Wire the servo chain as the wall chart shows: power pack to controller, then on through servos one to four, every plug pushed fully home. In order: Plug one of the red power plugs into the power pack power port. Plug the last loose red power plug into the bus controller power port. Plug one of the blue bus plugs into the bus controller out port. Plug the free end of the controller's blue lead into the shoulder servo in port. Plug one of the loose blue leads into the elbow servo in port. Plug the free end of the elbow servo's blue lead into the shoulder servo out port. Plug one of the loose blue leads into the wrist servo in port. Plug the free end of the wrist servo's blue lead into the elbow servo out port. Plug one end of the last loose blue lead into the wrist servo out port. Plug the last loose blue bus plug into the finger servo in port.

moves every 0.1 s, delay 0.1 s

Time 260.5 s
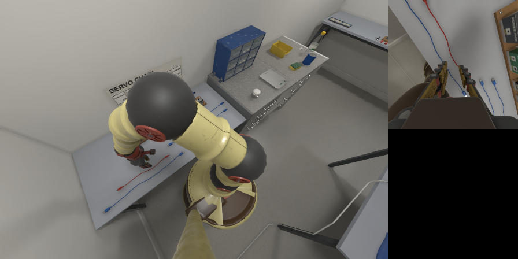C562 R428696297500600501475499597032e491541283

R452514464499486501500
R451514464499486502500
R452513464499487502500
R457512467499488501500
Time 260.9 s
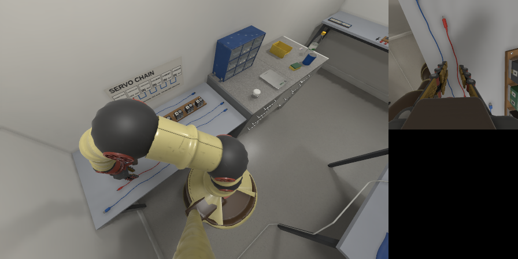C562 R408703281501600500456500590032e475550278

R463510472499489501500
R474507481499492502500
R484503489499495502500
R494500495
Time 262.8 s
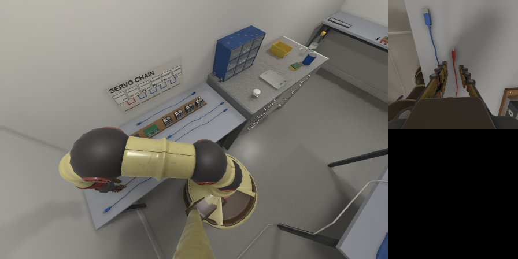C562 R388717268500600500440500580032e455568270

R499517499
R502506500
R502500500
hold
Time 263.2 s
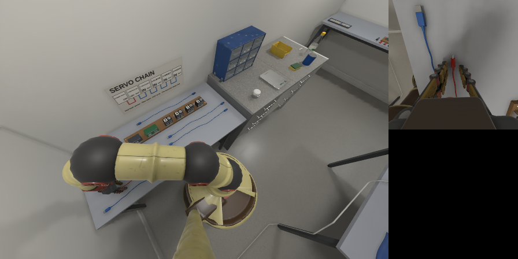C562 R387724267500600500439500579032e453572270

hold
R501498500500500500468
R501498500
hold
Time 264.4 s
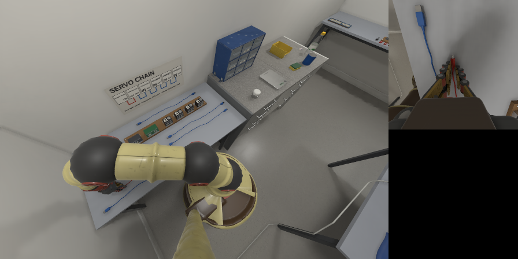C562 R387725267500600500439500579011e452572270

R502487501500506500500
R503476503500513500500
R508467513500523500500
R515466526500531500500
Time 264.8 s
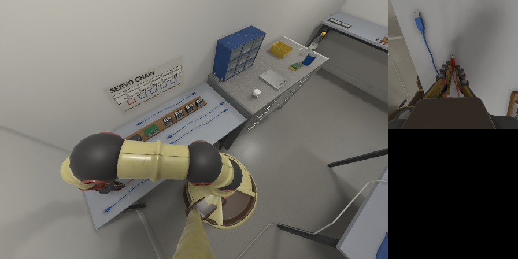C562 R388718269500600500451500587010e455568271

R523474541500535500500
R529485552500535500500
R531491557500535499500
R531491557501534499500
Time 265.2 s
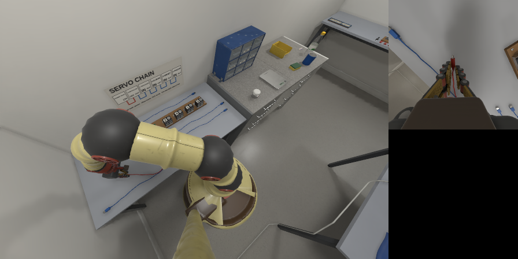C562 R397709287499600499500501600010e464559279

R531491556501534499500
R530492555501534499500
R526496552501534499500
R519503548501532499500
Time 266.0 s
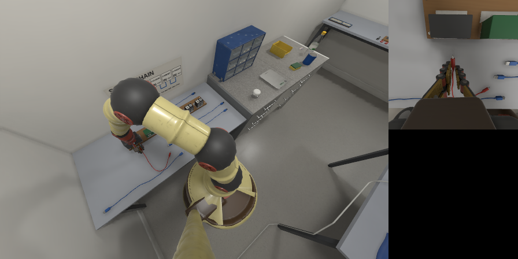C562 R410712326501600499577500563010e470559300

R495498507501500501500
hold
hold
hold
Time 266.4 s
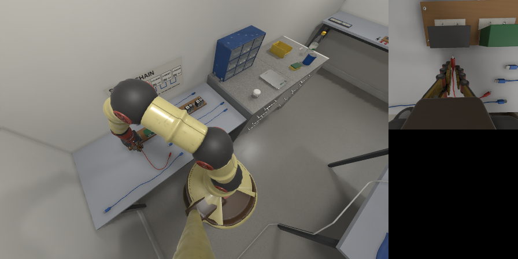C562 R408713329500600500578500562010e468561302

hold
hold
R498500499
R495502499500501500500
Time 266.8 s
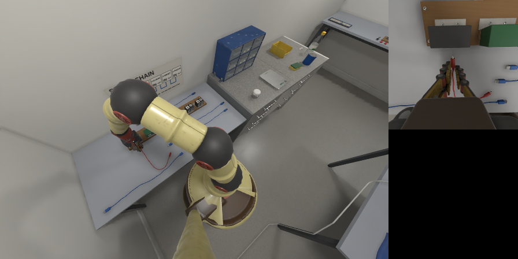C562 R408713329500600500578500562010e468561302

R493501503
R493499508500500501500
R495498509
R496498508
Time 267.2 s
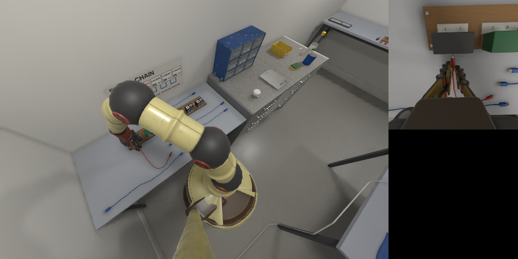C562 R405714331500600500578500562010e466563303

R496497506
R497498505
R496498506
R494497508
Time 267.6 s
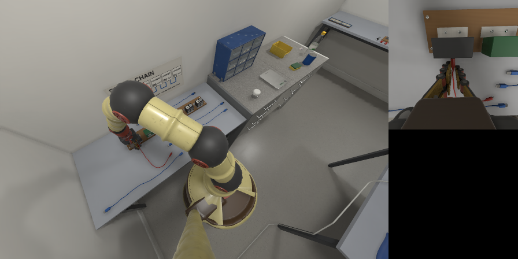C562 R403714333501600499578500562010e465564305

R492496511
R490495514
R496496508
R500497502
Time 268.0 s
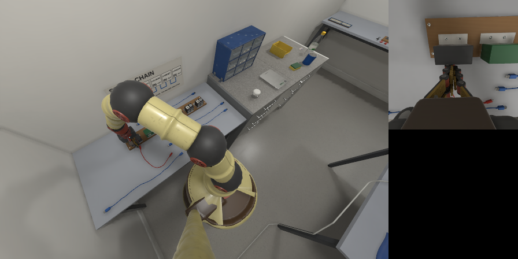C562 R401714336500600499578500562000e464565306

R502497499500500500500
hold
hold
hold
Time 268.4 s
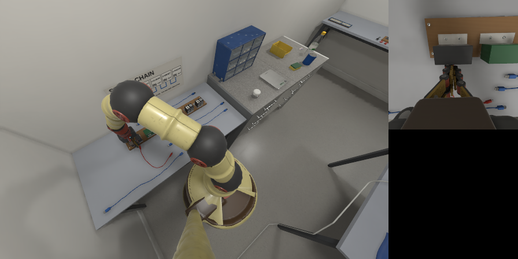C562 R401713335501600499578500562000e465565306

hold
R506500491500509501532
R509502485501517501500
R508503486501520501500
R504503492500518501500
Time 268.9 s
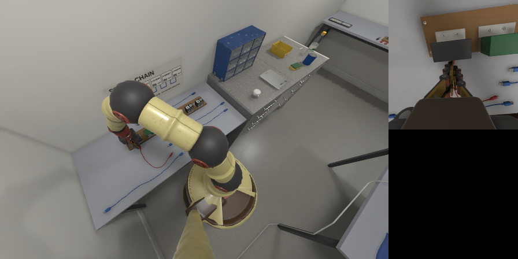C562 R403714332500600500585500552000e466564304

R502502497499511500500
R501500499
hold
hold
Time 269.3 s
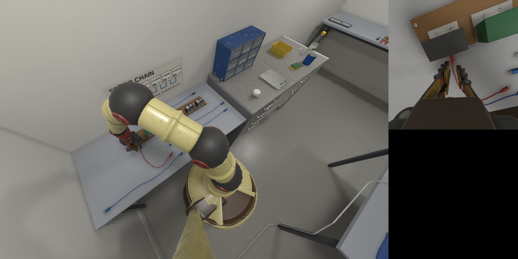C562 R404716330500600499593501536027e465564303

hold
hold
hold
R499510503
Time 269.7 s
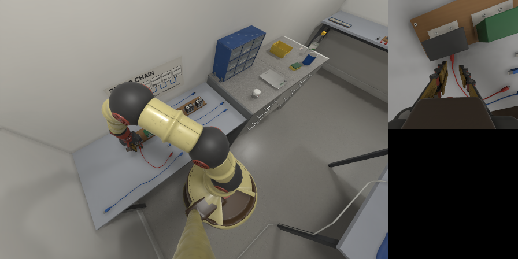C562 R404716330500600499593501537032e465564304

R497521506501499501500
R498524505
R499517502
R502508500
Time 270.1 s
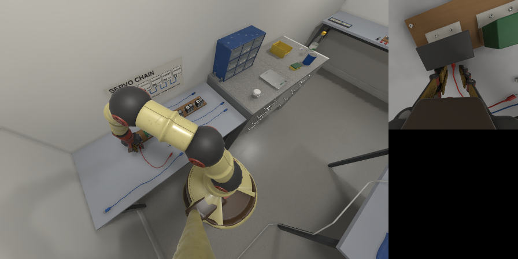C562 R402724332499600500593501537032e462570305

hold
hold
hold
R500499500500500500468
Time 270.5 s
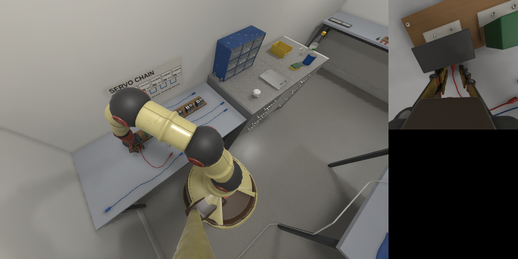C562 R402725332499600500593501537032e461571306

hold
R501498499
hold
hold
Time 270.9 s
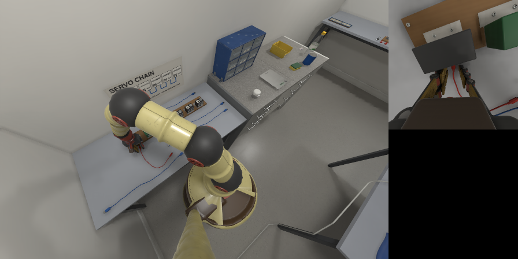C562 R402726332499600500593501537028e461571306

hold
hold
hold
hold
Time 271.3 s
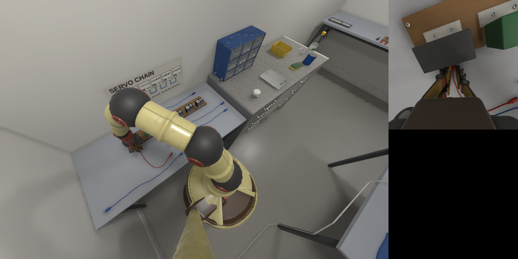C562 R402725332499600500593501537011e461571306

hold
R502497499500499500500
R505492495500496500500
R509485491500491500500
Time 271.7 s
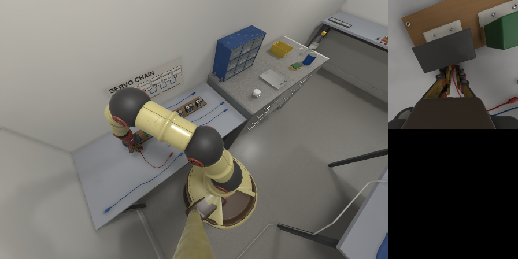C562 R403725331499600500592501539011e461571306

R510478491500485500500
R509475495500481500500
R505478500499485499500
R502485503499492499500
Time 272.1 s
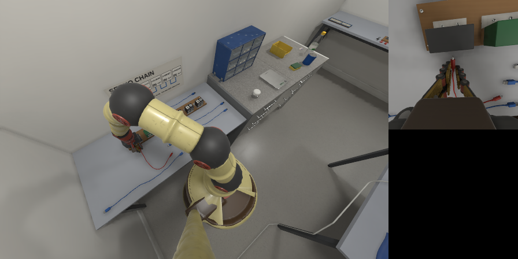C562 R406716329499600500581501558011e465564303

R500492502
R501497500500499500500
hold
hold
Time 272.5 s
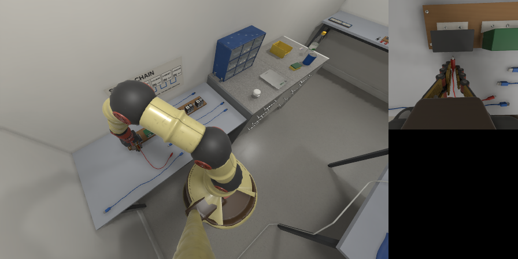C562 R406714329499600499578501562011e467562303

hold
R501498500
R500498502
R498498505
R496498507
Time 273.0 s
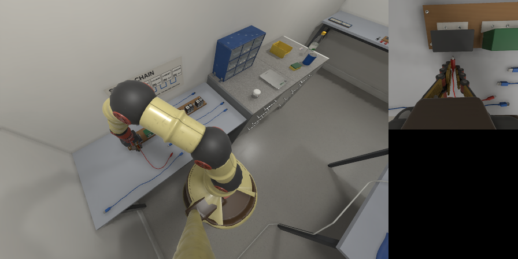C562 R405714330499600500578501562011e467563304

R496498507
R496498506
R497498506
R497498505
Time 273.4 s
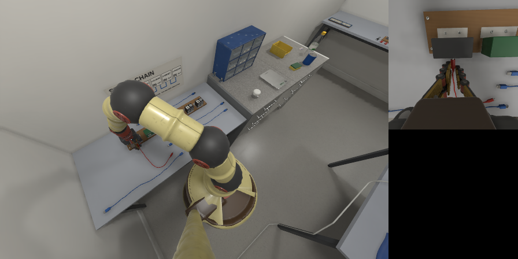C562 R403714332500600499578501562011e466564304

R497497505
R496496507
R493495510
R493494510
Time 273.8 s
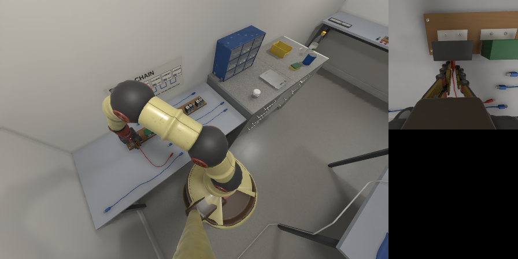C562 R402714334500600499578501562011e465565306

R495494507
R497495505
R499497501
R501498500
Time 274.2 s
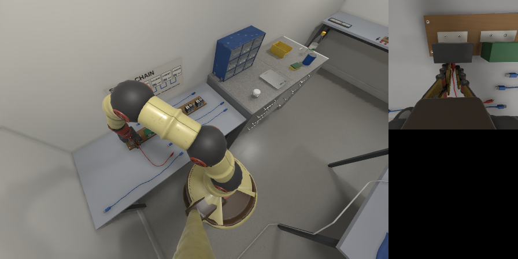C562 R402714335501600498578501562011e464565307

R501498500
hold
hold
R502498499500500500500
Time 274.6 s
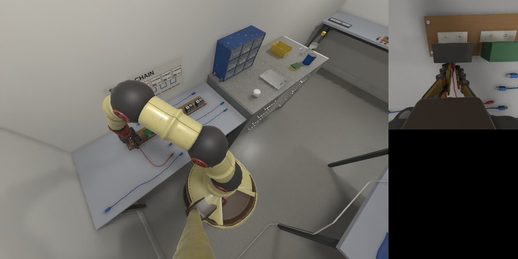C562 R402714334500600499578501562011e465565306

hold
hold
hold
R502498499500500500521
hold
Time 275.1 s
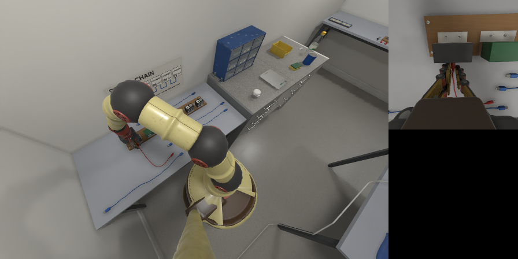C562 R402714334500600499578501562011e466565305

hold
hold
hold
hold
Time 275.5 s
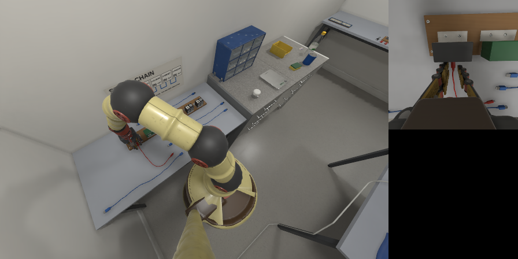C562 R402714334500600499578501562029e465565306

hold
R501498500
R503494498
R507486492501500501500
R513480488501503501500
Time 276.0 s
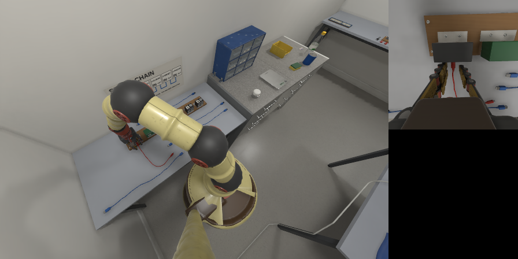C562 R403713334500600499578501562032e466564305

R522481486501509500500
R533488487500517500500
R544496488500527500500
R553500488499535500500
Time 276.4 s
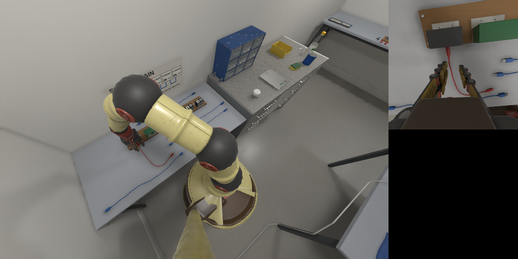C562 R411707329499600500586501551032e474556301

R558501488499538500500
R559501488500539499500
R559501488500539499500
R556500488500538499500
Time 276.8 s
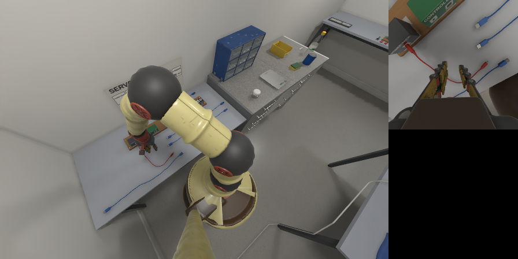C562 R434708324499600500600501498032e485549298

R550500489500534499500
R540500491500527500500
R527500494500518500500
R516500497500510499500
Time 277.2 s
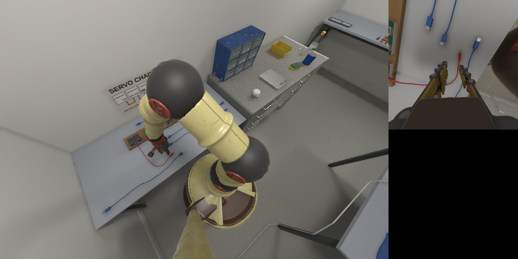C562 R455709320499600501587502450032e495545296

hold
hold
hold
hold
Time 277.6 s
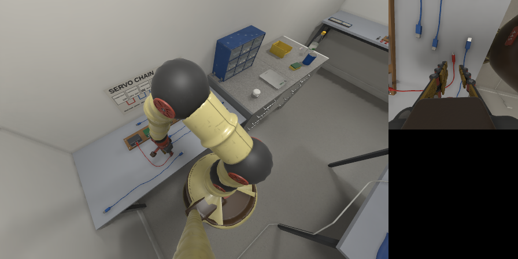C562 R459709319499600501582501443032e497544296

R502509499
R502520499499500500500
R502529499
R501532500
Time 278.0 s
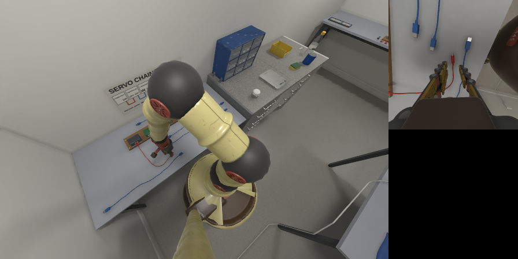C562 R459713319500600500582500443032e493547298

R502526500
R502516499
hold
R502500499
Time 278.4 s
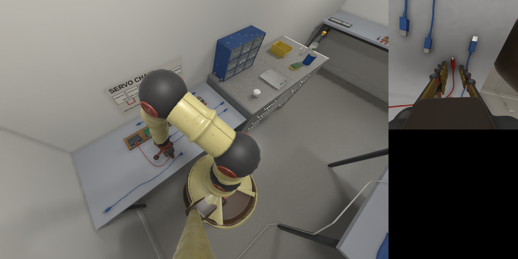C562 R460725319500600500582500443032e486555303

hold
hold
R501499500500500500468
hold
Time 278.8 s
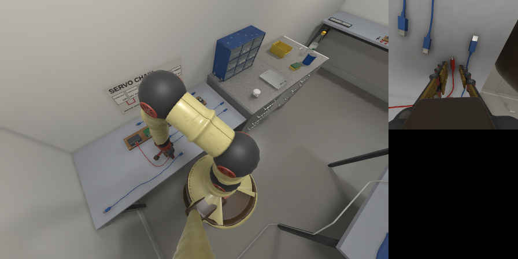C562 R459725319500600500582500443032e485556303

hold
hold
hold
hold
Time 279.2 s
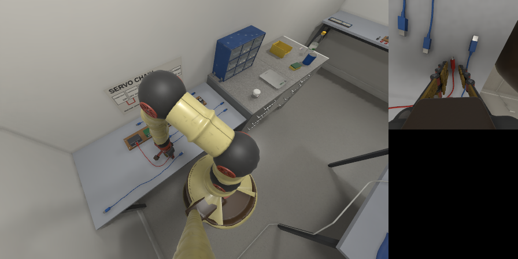C562 R459725319500600500582500443026e485556303

hold
hold
hold
hold
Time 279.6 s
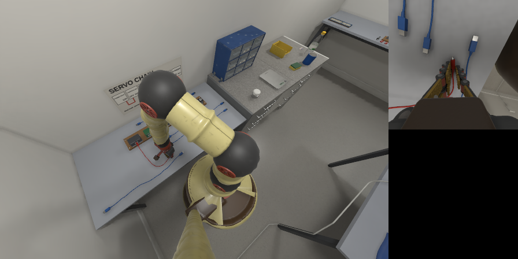C562 R459725319500600500582500443011e485556303

R501497500500499501500
R501488500500495501500
R499478501500489500500
R492469506500479500500
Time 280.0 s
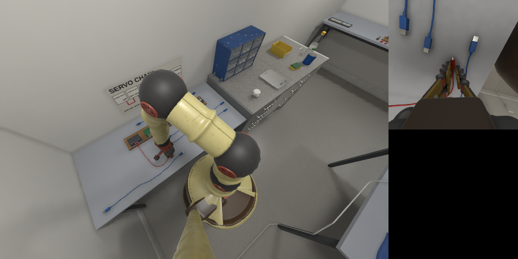C562 R460722319499600500585501447011e489552301

R484466513500471500500
R474472519500466499500
R467481524500463499500
R463487526500462500500
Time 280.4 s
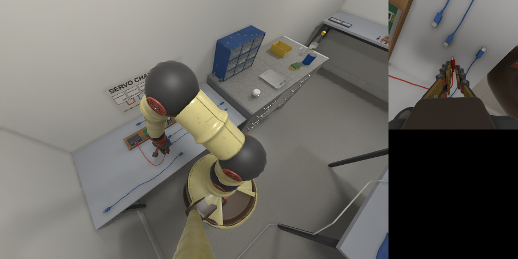C562 R452711324499600500598501482011e491548300

R464489527500463500500
R466494526501464501500
R469501526501466501500
R475512524501474501500
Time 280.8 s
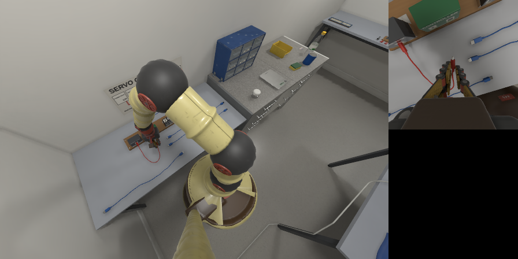C562 R437707335500600500593500537011e486550304

R481518521500483501500
R488514516500491501500
R493504512
R498498506
